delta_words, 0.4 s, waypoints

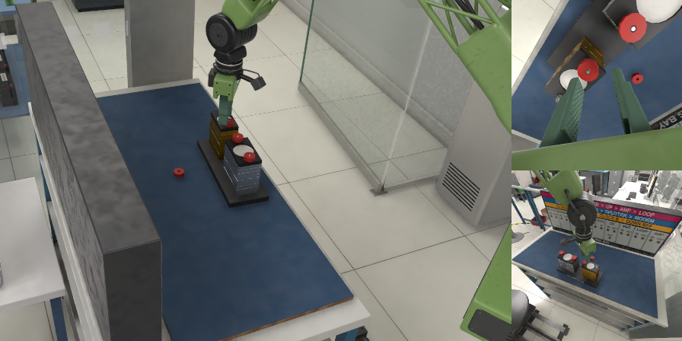R -1 820 1246, 0 100 0, -17 0 -99, 36. Base. Camera 973, 6 62 79, 100 -9 0

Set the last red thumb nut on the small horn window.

R left 25 down 5 near 15 ccw 30 open 4 B500500500
